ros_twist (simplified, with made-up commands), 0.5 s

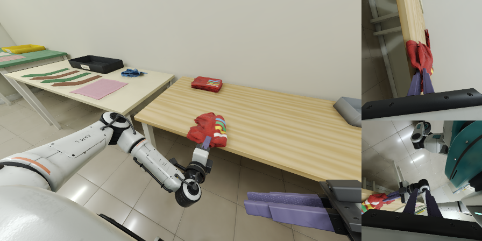R 291 -72 143, -6 81 -58, -80 31 51, 26. L 534 72 21, 99 0 -17, 17 1 99, 8. Base. Head 24 40. Camera 147 35 449, 70 31 -64, 41 -91 0

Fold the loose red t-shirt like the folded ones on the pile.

right_twist: {linear: {x: 0.071, y: 0.100, z: 0.038}, angular: {x: 0.80, y: 0.36, z: -0.63}}
right_gripper: {position: 0.026}
left_twist: {linear: {x: 0.000, y: 0.000, z: 0.000}, angular: {x: 0.00, y: 0.00, z: 0.00}}
left_gripper: {position: 0.005}
cmd_vel: {linear: {x: 0.000, y: 0.000}, angular: {z: 0.000}}
head: {pan: 0.00, tilt: 0.00}
